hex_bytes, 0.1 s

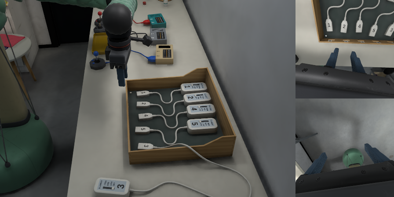R -821 413 477, 0 100 0, -100 0 -8, 110. L -100 586 823, -1 100 0, -11 0 -99, 35. Camera 716, -2 63 77, 100 3 0

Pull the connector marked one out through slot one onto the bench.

80080280080080080000083B80884A8007F574FAD6
